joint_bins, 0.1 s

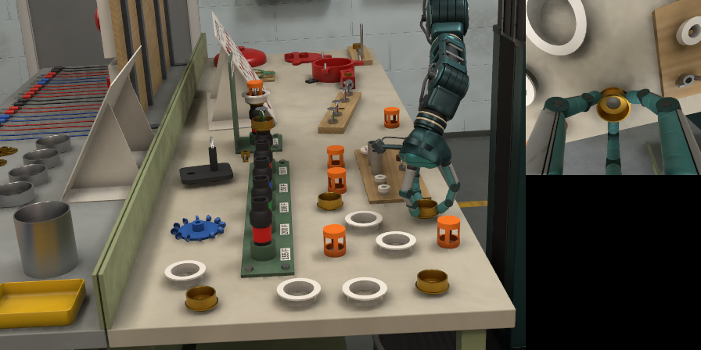R joints -77 14 64 -31 -49 -128, 219 404 27, 0 0 -100, -77 -64 0, 44, tips 0 -30 152, 26 15 152, -27 15 152. Torso joints 811. Base. Camera 548 1869 668, -1 -94 -35, -100 3 -7

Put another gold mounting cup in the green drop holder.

132 126 137 131 122 122 51 128 128 128 128 128 128 128 128 128 128 128 128 128
